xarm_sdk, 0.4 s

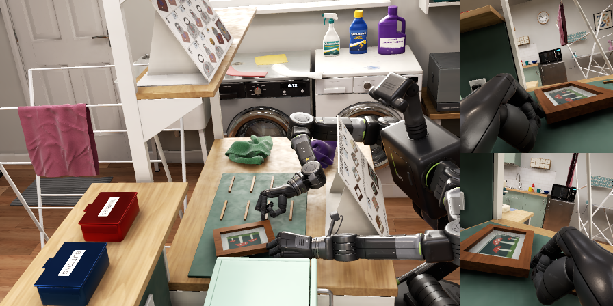R 652 78 36, 51 42 -75, 86 -28 43, 0, tips 21 44 81, 17 51 126, 6 43 75, -10 40 66, -23 39 60. L 669 238 36, 51 -57 -64, -78 0 -62, 0, tips 21 -44 80, 18 -45 124, 6 -43 74, -10 -40 66, -22 -39 60. Base. Camera 956 1496 975, -14 -89 -43, -98 19 -9
right.set_servo_cartesian([651.7, 77.8, 36.3, 150.3, -30.1, 87.8])
right.set_gripper_position(0)
right.move_thumb(21.5, 43.8, 80.7)
right.move_index(16.6, 51.0, 125.5)
right.move_middle(5.7, 43.4, 74.9)
right.move_ring(-9.9, 39.9, 65.8)
right.move_little(-22.6, 38.9, 59.7)
left.set_servo_cartesian([669.2, 238.2, 35.6, -136.0, -26.6, -113.1])
left.set_gripper_position(0)
left.move_thumb(20.5, -43.7, 80.3)
left.move_index(17.6, -45.4, 123.7)
left.move_middle(6.3, -43.4, 74.0)
left.move_ring(-10.3, -40.1, 66.0)
left.move_little(-22.4, -38.7, 60.1)
base.move(0.0, 0.0, 0.0)

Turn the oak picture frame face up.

right.set_servo_cartesian([648.9, 82.7, 31.2, 150.5, -30.1, 88.5])
right.move_thumb(21.6, 44.2, 80.7)
right.move_index(17.7, 42.6, 122.4)
right.move_middle(5.7, 43.4, 74.8)
right.move_ring(-9.7, 40.1, 66.4)
right.move_little(-22.1, 38.5, 60.0)
left.set_servo_cartesian([666.4, 232.5, 30.6, -136.3, -26.8, -113.7])
left.move_thumb(20.5, -44.1, 80.2)
left.move_index(16.5, -48.1, 125.0)
left.move_middle(6.3, -43.4, 73.9)
left.move_ring(-9.9, -40.2, 66.2)
left.move_little(-22.4, -38.7, 60.0)
base.move(0.0, -0.1, 0.0)
